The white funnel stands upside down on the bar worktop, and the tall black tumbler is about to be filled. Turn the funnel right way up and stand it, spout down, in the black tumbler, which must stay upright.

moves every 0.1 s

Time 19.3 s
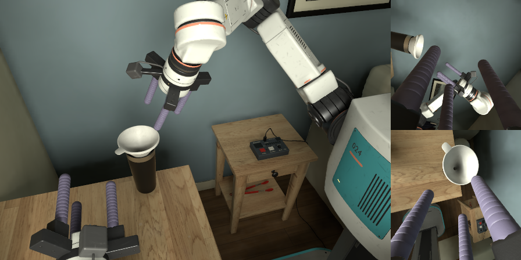C539 R481604394463590524426456551069e546561468 L455598335475497597453413485070e564626252

hold
hold
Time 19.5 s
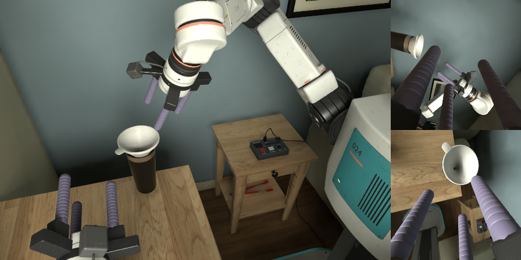C539 R481604394463590524426456551069e546561468 L455598335475497597453413485070e564626252

hold
hold
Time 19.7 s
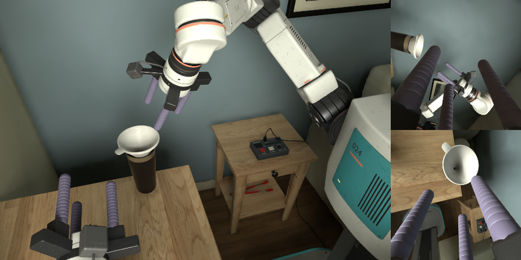C539 R481604394463590524426456551069e546561468 L455598335475497597453413485070e564626252

hold
hold
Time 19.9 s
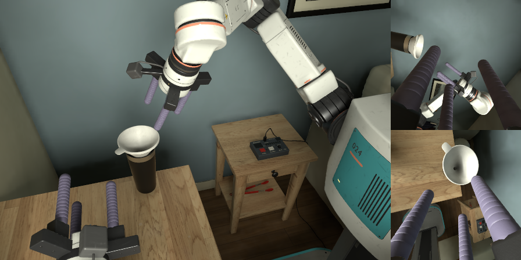C539 R481604394463590524426456551069e546561468 L455598335475497597453413485070e564626252

done
